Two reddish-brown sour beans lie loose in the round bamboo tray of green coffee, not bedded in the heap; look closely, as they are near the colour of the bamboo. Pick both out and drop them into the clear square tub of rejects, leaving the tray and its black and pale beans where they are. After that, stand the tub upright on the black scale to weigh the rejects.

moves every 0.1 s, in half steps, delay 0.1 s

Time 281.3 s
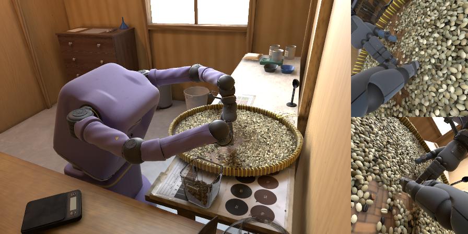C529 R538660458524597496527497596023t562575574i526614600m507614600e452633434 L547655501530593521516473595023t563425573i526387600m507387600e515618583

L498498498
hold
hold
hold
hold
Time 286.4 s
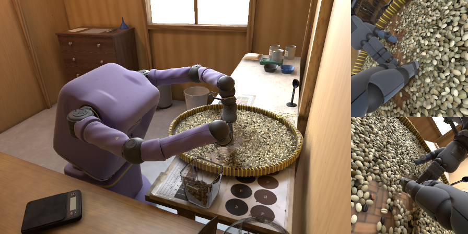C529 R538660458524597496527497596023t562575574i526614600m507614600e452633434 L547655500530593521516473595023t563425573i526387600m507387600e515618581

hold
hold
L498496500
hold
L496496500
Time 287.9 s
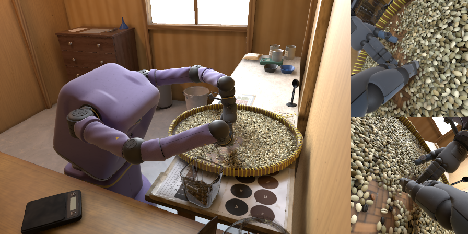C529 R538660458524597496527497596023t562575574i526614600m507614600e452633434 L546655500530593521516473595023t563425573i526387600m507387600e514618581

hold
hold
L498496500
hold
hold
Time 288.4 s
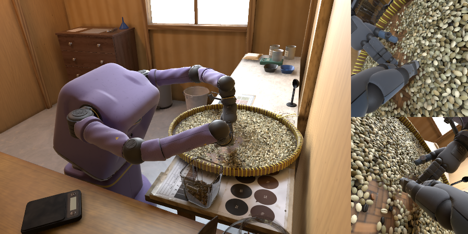C529 R538660458524597496527497596023t562575574i526614600m507614600e452633434 L547655500530593521516473595023t563425573i526387600m507387600e514618581

hold
hold
hold
hold
hold
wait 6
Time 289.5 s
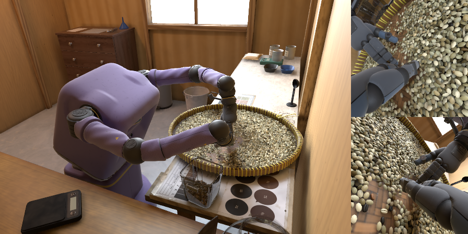C529 R538660458524597496527497596023t562575574i526614600m507614600e452633434 L546655500530593521516473595023t563425573i526387600m507387600e514618580

R498496502498500500500
R499488508486500503500 L498494502504500498500
R501482514473500506500e518466526 L498490504508500497500
R500480518469500505500e519462530 L497488506510500497500
R500482518469500505500 L499488506512500497500
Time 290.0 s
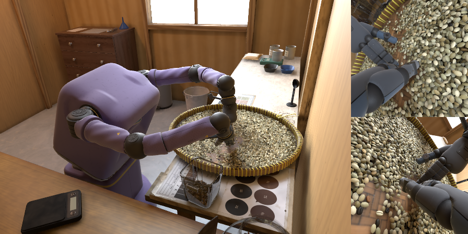C529 R538658460521596483527511596023t562575574i526614600m507614600e454629436 L547654500531592525516469594023t563425573i526387600m507387600e514617579

R501484516471500507500 L498490504510500497500
R499486514473500506500 L498494504508500499500
R499488514478498504500
R499490512482500504500 L498496500502500498500
R499494508490500503500 L498498502
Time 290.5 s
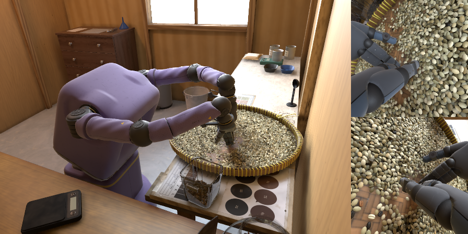C529 R539654463516590460525535590023t562575574i526614600m507614600e458622444 L547653501532589532516462591023t563425573i526387600m507387600e512615575

R500498504 L498498502500500500500
R500498502
R499498506
R499496508
R497498508
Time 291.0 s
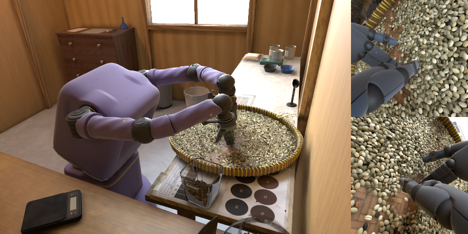C529 R539654464516589457524538589023t562575574i526614600m507614600e459620447 L547653501532589532515462591023t563425573i526387600m507387600e512615575

R497498506 L496498500
hold
hold
R496496502
hold
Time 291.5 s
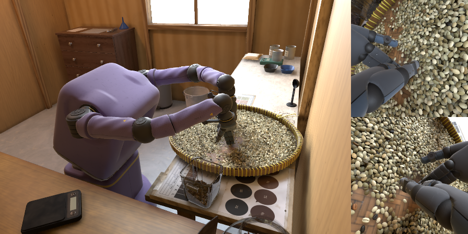C529 R540654465516589457524538589023t562575574i526614600m507614600e460620447 L547653500532589532515462591023t563425573i526387600m507387600e512615575

hold
hold
hold
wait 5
R498498502 L498498500
hold
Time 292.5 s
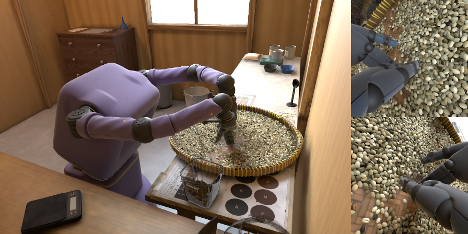C529 R540654465516589458524538589023t562575574i526614600m507614600e460620447 L547653500532589532515462591023t563425573i526387600m507387600e512615575

L498498500
R496498502 L498498500
R496500502
L498498500
hold
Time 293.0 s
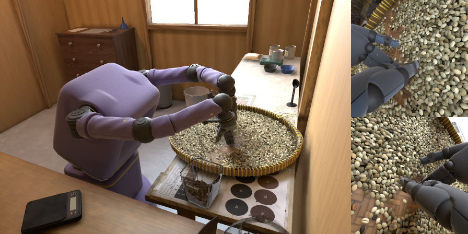C529 R540654465516589458524538589023t562575574i526614600m507614600e460621447 L547653500532589532515462591023t563425573i526387600m507387600e512615575

hold
hold
Ri500500501
hold
hold
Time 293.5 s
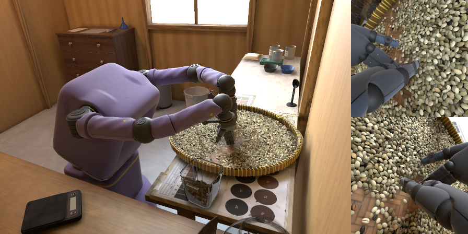C529 R540654465516589458524538589023t562575574i526613600m507613600e460621447 L547653500532589532515462591022t563425573i526387600m507387600e512615574

R498498502 Li500499500
Ri500500499
hold
Li500499499
hold
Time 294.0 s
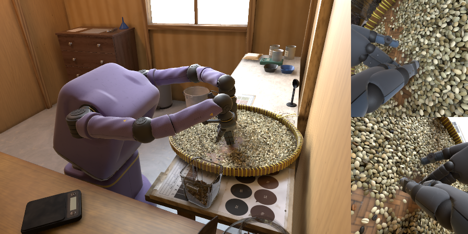C529 R540654465516589458524538589022t562575574i526613600m507613600e460621447 L547653500532589532515462591022t563425573i526387600m507387600e512615574

hold
hold
Ri500501499
hold
L496498502
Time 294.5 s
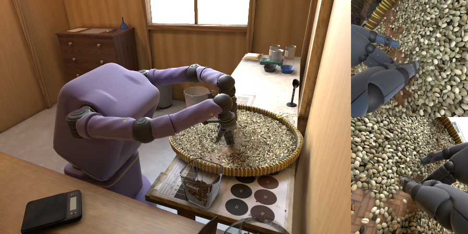C529 R540654465516589458524538589022t562575574i526613600m507613600e460621447 L547653500532589532515462591022t563425573i526387600m507387600e512615574

R496498502 Li500498499
L498500500
R496500502 L498500500
R498500502
Li500498498
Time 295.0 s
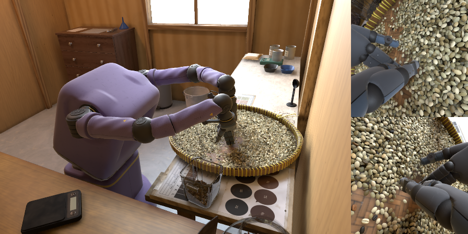C529 R540654465516589458525538589022t562575574i526613600m507613600e460621447 L547653500532589532515462591022t563425573i526387600m507387600e512615574

hold
hold
hold
Ri500502498 Li500497498
hold
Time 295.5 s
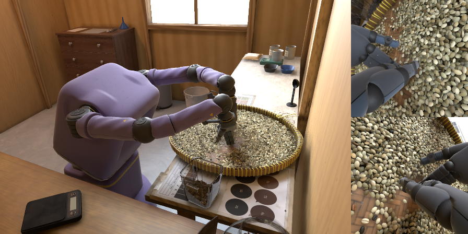C529 R540655465516589458524538589022t562575574i526613600m507613600e460621447 L547653500532589532515462591022t563425573i526387600m507387600e512615574

hold
hold
hold
hold
hold
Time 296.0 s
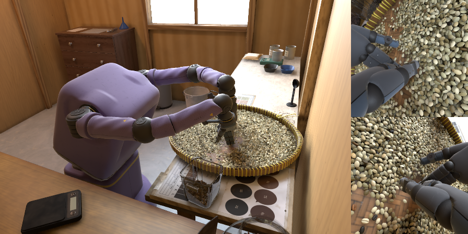C529 R540655465516589458524538589022t562575574i526613600m507613600e460621447 L547653500532589532515462591022t563425573i526387600m507387600e512615574

hold
hold
Ri500503498 Li500497497
hold
Li500496497
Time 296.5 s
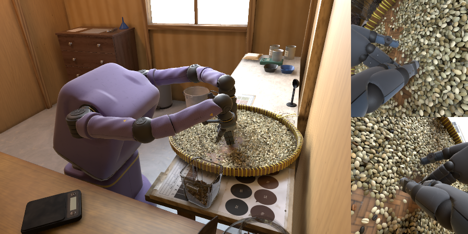C529 R540655465516589458524538589022t562575574i526613600m507613600e460621447 L547653500532589532515462591022t563425573i526387600m507387600e512615574

R496502500506500499500 L498504504492500501500
R494508495523500494500 L499510510478500504500e516518542
R493512491533500491500 L499514512467500507500e520528560
R493512491535500491500 L499514510463500509500e518538562
R495512493537500493500 L499514510463500509500
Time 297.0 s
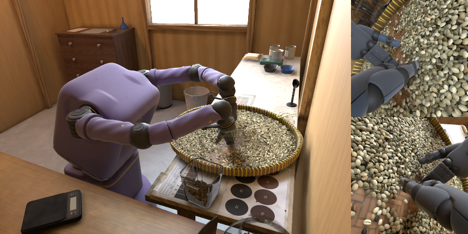C529 R539657464519594471526523594022t562575574i526613600m507613600e457625442 L547656501530594518516476596023t563425573i526387600m507387600e515618583

R494510495537500491500 L499510508463500509500
R494508495535500491500 L497506506465500509500
R496506498529500493500 L498504504469500507500
R498502500520500496500i500503497 L498502502478500504500
R496500500512500497500i500502499 L498500502488500503500i500498499
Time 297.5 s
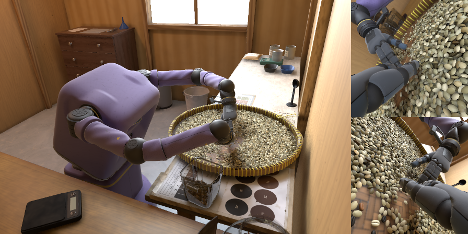C529 R539660463526597503526490596023t562575574i526614600m507614600e453635435 L547659502522597486517510598023t563425573i526386599m507386599e517629599

R496498500506500499500i500499500 L498498502494500501500i500501500
Ri500499501 Li500501501
Li500501501
hold
hold
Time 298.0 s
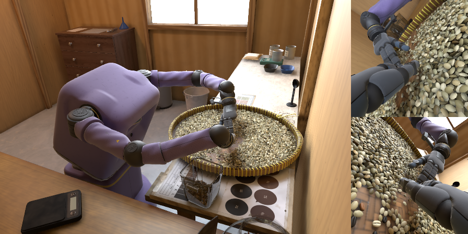C529 R539660463527596509526484595023t562575574i526614600m507614600e453637435 L547659502521596480517516597023t563425573i526386600m507386600e517632601

hold
hold
hold
hold
hold
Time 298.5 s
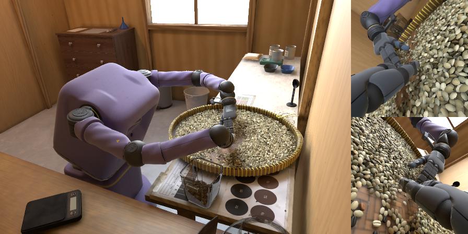C529 R539660463527596509526484595023t562575574i526614600m507614600e453636435 L547659502521596480517516597023t563425573i526387600m507387600e517632601

hold
R496494500494500501500 L499492508508500499500
R496490498486500503500 L501490514514500497500
R494488495482500504500 L500488518516500496500
R495488493484500504500 L502490518516500496500
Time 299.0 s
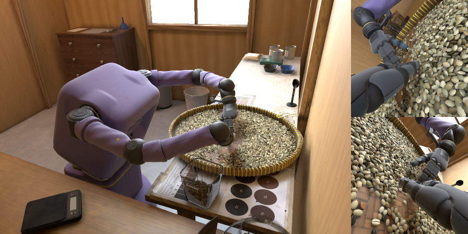C529 R539659462525597502526491596023t562575574i526614600m507614600e453635435 L548658504522597487517509598023t563425573i526387600m507387600e517630600

R496492496490500501500 L501492512510500497500
Re504490504
hold
hold
hold
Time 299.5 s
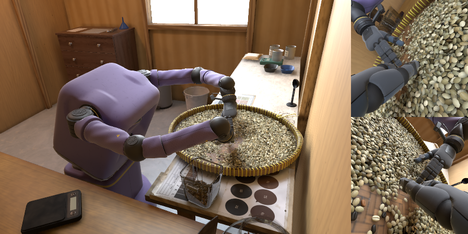C529 R539659461524597496526498597023t562575574i526614600m507614600e453631435 L548657506524597493517503598023t563425573i526387600m507387600e517627599

hold
hold
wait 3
R494500497 L497494494514500497500e499480470
R495502491 L493490489527500494500
R493502487 L491484485531500493500
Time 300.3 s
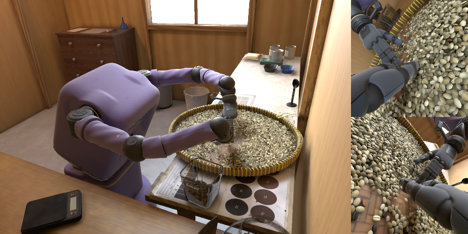C529 R539659461524597496526497597023t562575574i526614600m507614600e453631435 L548657505525597500517495598023t563425573i526387600m507387600e517625597

R493500489 L493486487531500493500
R495500491 L495490489525500494500
R496500496 L497494494514500495500
R496500500 L498496496506500497500
L498498496
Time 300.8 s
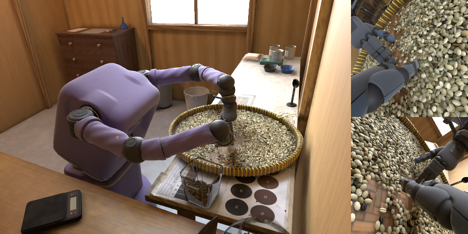C529 R538660458524597496526497597023t562575574i526614600m507614600e453632434 L547655503530593521517474595023t563425573i526387600m507387600e515618585

L498498498
L498498496
L496498496
L496498496
L496498498
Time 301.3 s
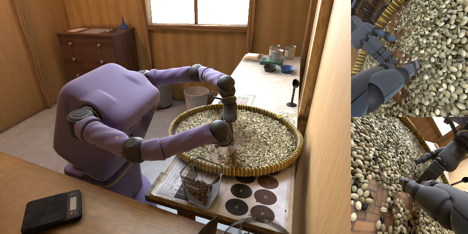C529 R538660458524597496526497597023t562575574i526614600m507614600e452632434 L547655501530593521516473595023t563425573i526387600m507387600e515618583

hold
hold
hold
hold
hold
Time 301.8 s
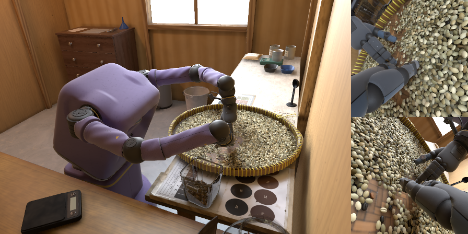C529 R538660458524597496526497597023t562575574i526614600m507614600e453632434 L547655501530593521516473595023t563425573i526387600m507387600e515618582

hold
hold
hold
hold
hold
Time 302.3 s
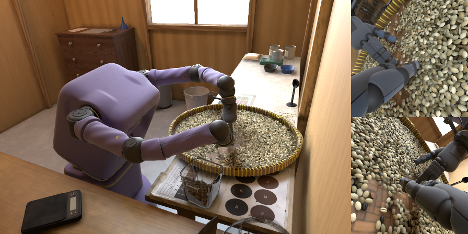C529 R538660458524597496526497597023t562575574i526614600m507614600e453632434 L547655501530593521516473595023t563425573i526387600m507387600e515618582

hold
hold
hold
R501490508486502503500 Li500501499
R504482518473502506500 L500496502
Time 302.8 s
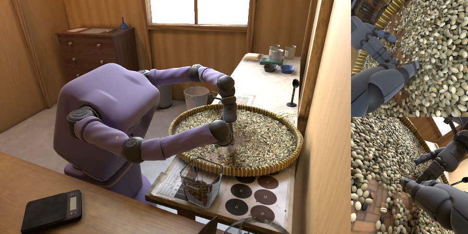C529 R538660458524597495526499596023t562575574i526614600m507614600e453632434 L547655501530593521516473595023t563425573i526387600m507387600e515618582

R504478524469500507500
R502484522469500507500 L500498502
R500490518475500506500 Li500499500
R499494512486500503500
R499496506492500501500
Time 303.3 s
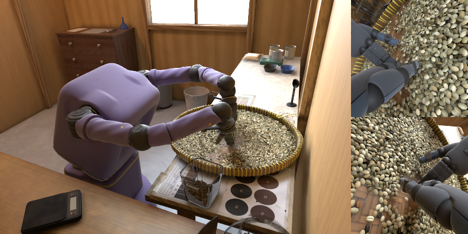C529 R540656463518594470526525593023t562575574i526613600m507613600e457625442 L547655501530593521516473595023t563425573i526387600m507387600e515618582

R497498506
hold
L498498500
Li500501500
hold
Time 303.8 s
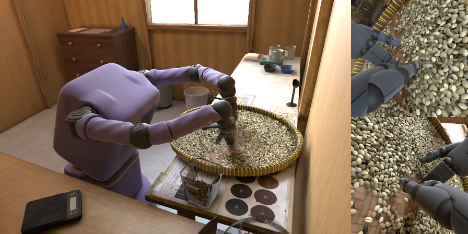C529 R540656463518593468526527593023t562575574i526613600m507613600e458624443 L548655501530593521516474595023t563425573i526386600m507386600e515618582

hold
hold
hold
hold
hold
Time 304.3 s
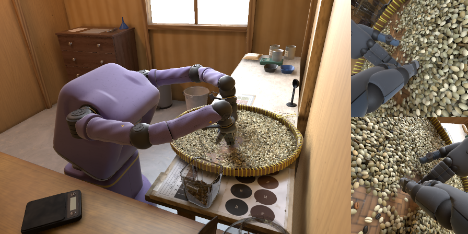C529 R540656463518593468526527593023t562575574i526613600m507613600e458624443 L547655501530593521516474595023t563425573i526387600m507387600e515618582

hold
hold
hold
hold
hold
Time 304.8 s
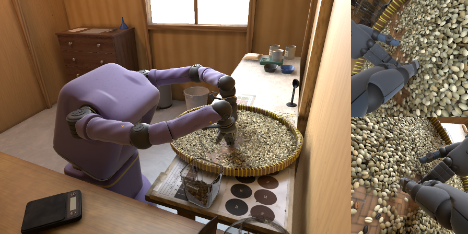C529 R540656463518593468526527593023t562575574i526613600m507613600e458624443 L547655501530593521516474595023t563425573i526387600m507387600e515618582

hold
hold
hold
hold
hold
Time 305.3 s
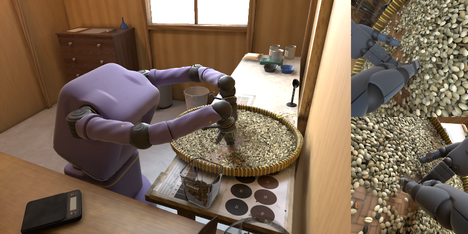C529 R540656463518593468526527593023t562575574i526613600m507613600e458624443 L547655501530593521516474595023t563425573i526387600m507387600e515618582

hold
hold
Li500499500
hold
hold
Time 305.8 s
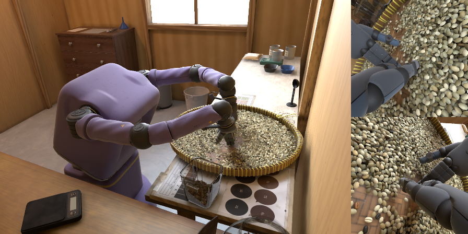C529 R540656463518593468526527593023t562575574i526613600m507613600e458624443 L547655501530593521516474595023t563425573i526386600m507386600e515618582

hold
hold
Li500501500
hold
hold
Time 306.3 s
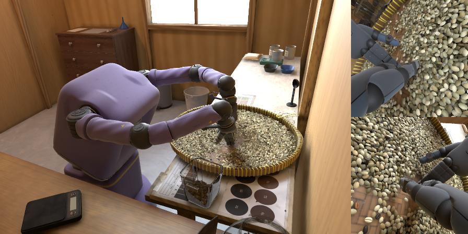C529 R540656463518593468526527593023t562575574i526613600m507613600e458624443 L547655501530593521516474595023t563425573i526387600m507387600e515618582

hold
hold
hold
hold
hold
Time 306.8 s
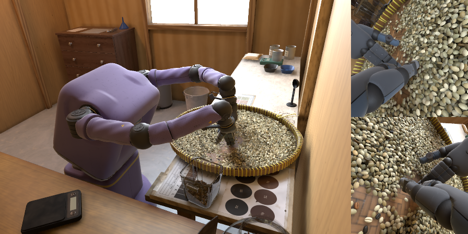C529 R540656463518593468526527593023t562575574i526613600m507613600e458624443 L547655501530593521516474595023t563425573i526387600m507387600e515618582

R498498502
hold
R498498504 L496496500
hold
hold
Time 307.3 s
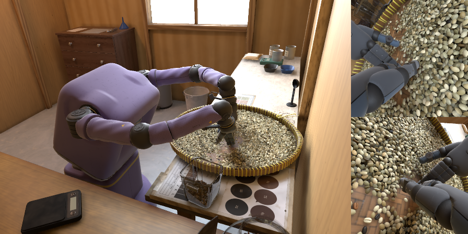C529 R540656464518593468526527593023t562575574i526613600m507613600e458624443 L547655501530593521516474595023t563425573i526387600m507387600e515618582

L498498502
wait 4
R498498502502500500500
R496500502504500498500 L498500502498500502500
R496502500510500497500 L498504504490500503500
R496506496518500496500 L497506506482500504500i500499500
R496508496523500494500 L499508506477500506500
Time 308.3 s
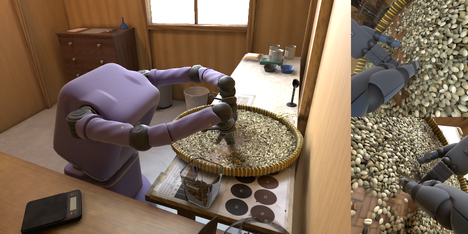C529 R540657463519595474526521594023t562575574i526613600m507613600e458625442 L547656501529595516517479596022t563425573i526387600m507387600e515619584

R495508493525500494500 L499508506473500506500
R494504495529500495500 L499506506471500505500i500501500e506528539
R496504498529500493500 L499504506473498506500
R496504498527500492500 L498502504473500506500
R496502500523500494500 L498502504475500506500
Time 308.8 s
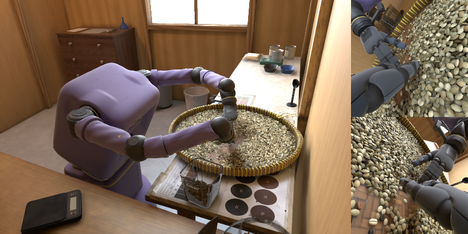C529 R540660463525597498527495596023t562575574i526613600m507613600e454632437 L548658502523597491517505598022t563425573i526387600m507387600e517626595

R496498500518500496500 L498502504482500504500
R496498502512500497500 L498498502488500503500
R498498500506500499500 L498496500494500501500
hold
hold
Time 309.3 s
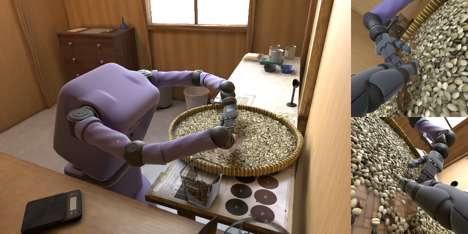C529 R540660463527596511526482595023t562575574i526613600m507613600e453637435 L548659501520596479517518597022t563425573i526387600m507387600e518632601

L498498502500500500500
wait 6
R496496502
R496496500494500501500 L498496502508500499500
R496494498484500502500 L498494502516500498500
R496490498475500506500e511468515 L498490500523500494500
R496488500471500507500 L498488500527500492500
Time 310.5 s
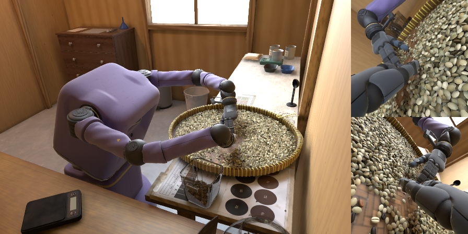C529 R540660462526596505526488596023t562575574i526613600m507613600e453635435 L548659502521597485517512598022t563425573i526387600m507387600e518630599

R496486504469500507500 L496486498531500493500
R497486506469500507500 L496484496531500493500
R497486508471500505500 L496484496529500493500
R497488508473500506500 L496486496527500494500
R497492506482500504500 L497490494518500496500
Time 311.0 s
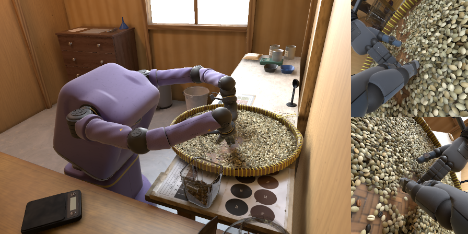C529 R540657462520595478526517595023t562575574i526613600m507613600e457626440 L548656502528595512517483597022t563425573i526387600m507387600e516621587

R497494506490500501500 L496494496510500497500
R498496504 L498498498
R498498504498500500500 L498498500502500498500
hold
hold
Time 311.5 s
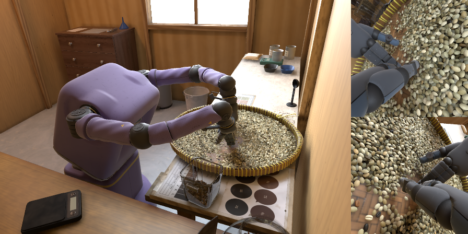C529 R540656463518593468526527593023t562575574i526613600m507613600e458624443 L548655501530593521516473595022t563425573i526387600m507387600e515618581

Li500499500
hold
hold
hold
hold
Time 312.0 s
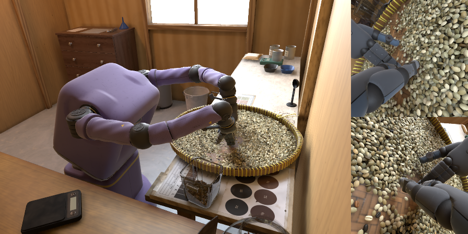C529 R540656463518593468526527593023t562575574i526613600m507613600e458624443 L548655501530593521516473595023t563425573i526386600m507386600e515618581

hold
hold
hold
Li500501500
hold
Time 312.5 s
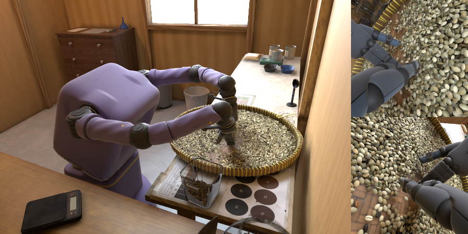C529 R540656463518593468526527593023t562575574i526613600m507613600e458624443 L548655501530593521516473595023t563425573i526386600m507386600e515618581

hold
hold
hold
hold
hold
